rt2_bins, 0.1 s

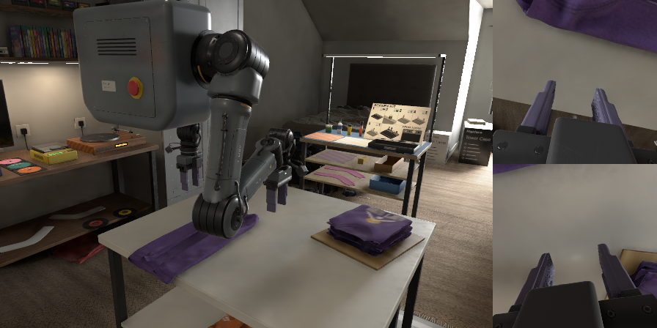R 291 -222 143, 0 0 -100, 100 0 0, 60. L 311 157 122, 0 0 -100, -100 0 0, 50. Base. Camera -615 -688 577, 81 52 -29, 54 -84 1

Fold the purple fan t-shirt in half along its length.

0 128 128 128 128 128 128 93 128 128 128 128 128 128 120 129 131 124
